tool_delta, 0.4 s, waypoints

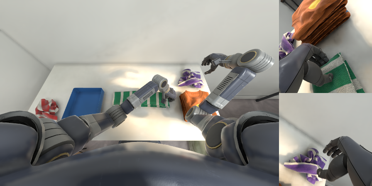R 403 432 402, 0 99 15, 1 -15 99, 47, tips 15 16 124, 21 77 126, 4 77 125, -12 78 122, -27 80 109. L 205 647 282, -9 100 0, -99 -9 4, 32, tips 15 -22 125, 21 -70 125, 4 -69 126, -13 -70 121, -28 -73 109. Base. Head 0 62. Camera 665, 0 88 47, 100 0 0

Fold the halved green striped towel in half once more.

R500500500500500500499t500499501i501500500m500499500r500500499 L500505502499500501484t500492500i500509500m500509500r500508500l500508500 B499500500
